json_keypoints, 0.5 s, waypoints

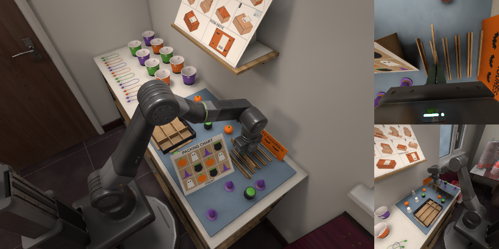R 630 -159 77, 0 0 -100, 99 -10 0, 2. Base. Camera 184 -447 883, 31 55 -78, 84 -54 -4
{"arm": {"points": [630.0, -158.6, 196.6, 619.5, -157.5, 76.6, 641.4, -159.7, 76.7]}, "base": [0.0, 0.0, 0.000]}

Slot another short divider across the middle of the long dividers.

{"arm": {"points": [625.6, 18.8, 237.5, 618.3, 24.9, 117.4, 633.7, 12.1, 117.5]}}
